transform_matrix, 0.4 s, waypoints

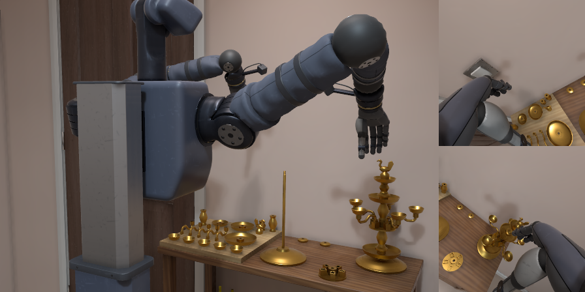R 388 -457 372, 0 0 -100, 100 0 0, 96, tips 15 -12 123, 21 106 124, 4 106 125, -13 107 122, -28 104 102. L 530 -47 434, 0 0 -100, -100 0 0, 96, tips 15 12 123, 21 -106 124, 4 -106 125, -13 -107 122, -28 -104 102. Base. Camera -876 -654 529, 89 45 -12, 45 -89 0
right matrix: 0.000 1.000 0.000 0.388 1.000 0.000 0.000 -0.457 0.000 0.000 -1.000 0.372; gripper: 0.096; thumb: 0.015 -0.012 0.123; index: 0.021 0.106 0.124; middle: 0.004 0.106 0.125; ring: -0.013 0.107 0.122; little: -0.028 0.104 0.102
left matrix: 0.000 -1.000 0.000 0.530 -1.000 0.000 0.000 -0.047 0.000 0.000 -1.000 0.434; gripper: 0.096; thumb: 0.015 0.012 0.123; index: 0.021 -0.106 0.124; middle: 0.004 -0.106 0.125; ring: -0.013 -0.107 0.122; little: -0.028 -0.104 0.102
base: 0.000 0.000 0.000

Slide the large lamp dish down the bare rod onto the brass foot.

right matrix: 0.000 1.000 0.000 0.389 1.000 0.000 0.000 -0.458 0.000 0.000 -1.000 0.371
left matrix: 0.000 -1.000 0.000 0.531 -1.000 0.000 0.000 -0.048 0.000 0.000 -1.000 0.434; gripper: 0.084; index: 0.017 -0.106 0.124; middle: 0.004 -0.064 0.109; ring: -0.012 -0.067 0.114; little: -0.026 -0.079 0.107
